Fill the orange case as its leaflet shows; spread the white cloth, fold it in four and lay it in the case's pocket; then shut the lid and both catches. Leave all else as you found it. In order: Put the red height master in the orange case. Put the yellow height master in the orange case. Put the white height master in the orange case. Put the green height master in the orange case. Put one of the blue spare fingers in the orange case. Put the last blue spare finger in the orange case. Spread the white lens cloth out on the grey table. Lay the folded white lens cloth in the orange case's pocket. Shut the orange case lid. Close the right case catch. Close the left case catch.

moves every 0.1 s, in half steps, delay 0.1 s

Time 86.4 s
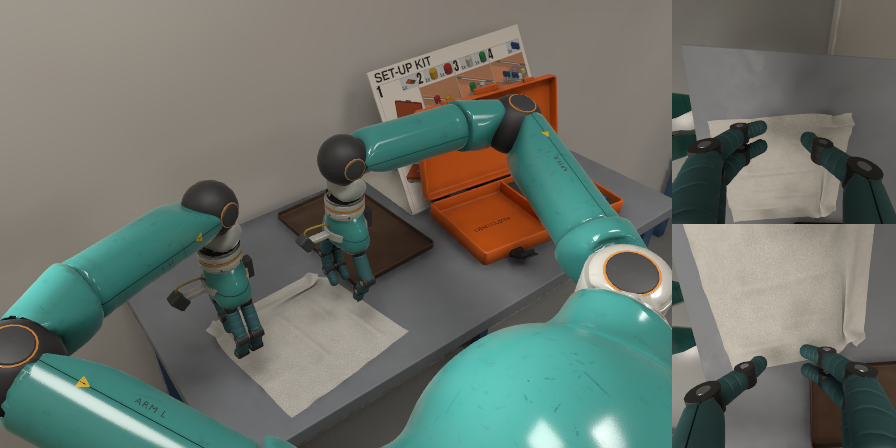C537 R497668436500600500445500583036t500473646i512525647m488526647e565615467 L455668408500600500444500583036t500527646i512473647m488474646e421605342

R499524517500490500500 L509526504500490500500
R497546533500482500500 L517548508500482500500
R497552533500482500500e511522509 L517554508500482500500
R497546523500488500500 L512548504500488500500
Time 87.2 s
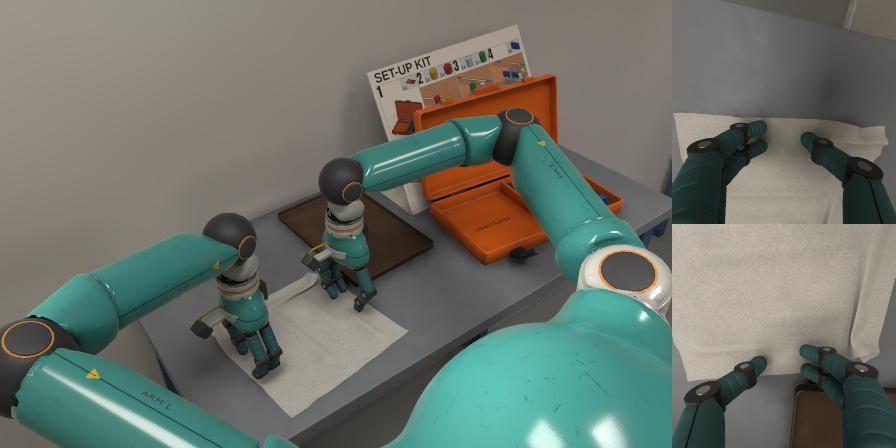C537 R497682443500600500434500575035t500473646i512525647m488526646e567622469 L459682410500600500434500575036t500527646i512474646m488474646e421610347

hold
Ri500501500
Rt500504500i500496500m500496500 Lt500495500i500504501m500503501
Rt500505500i500495500m500495500 Lm500504501
Rt500505500i500495500 Lt500495500i500505500m500505500
Rt500505500i500495500m500496500 Lt500495500i500505500m500505500
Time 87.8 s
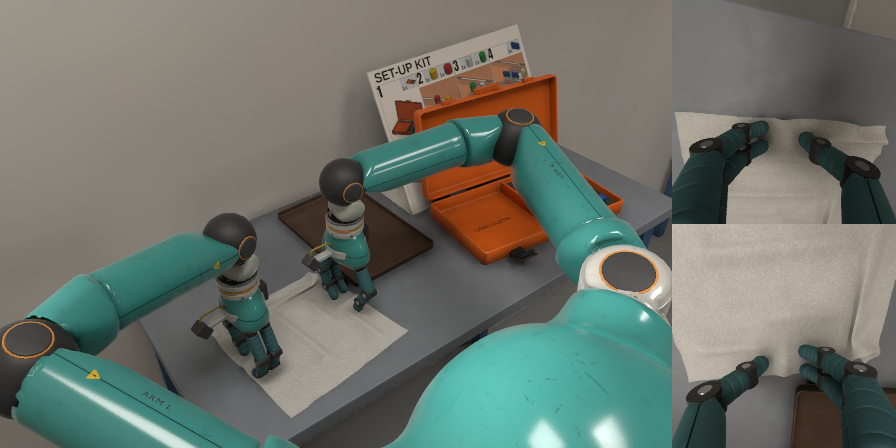C537 R497682443500600500434500575030t500476645i512523647m488523646e567622469 L459682410500600500434500575030t500524646i512476647m488476647e421610347

Rt500504500i500495500m500496500 Lt500495500i500505500m500505500
Rt500504500i500495500m500496500 Lt500495500i500505500m500505500
Rt500504500i500496500m500496500 Lt500495500i500504500m500505500
Rt500504500i500496500m500496500 Lt500495500i500504500m500505500
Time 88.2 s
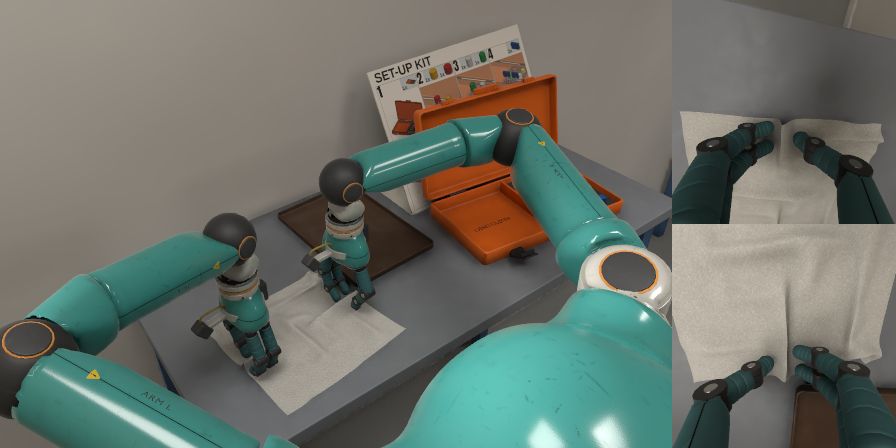C537 R497682443500600500434500575018t500482645i512516646m488518646e567622469 L459682410500600500434500575017t500517645i512483646m488483646e421610347

Rt500504501i500496501m500496501 Lt500495500i500504500m500504500
Rt500504501i500496501m500497501 Lt500496500i500504500m500504500
Rt500504500i500496500m500496500 Lt500496500i500504500m500504500
Rt500505500i500495500m500495500 Lt500496500i500504500m500504500
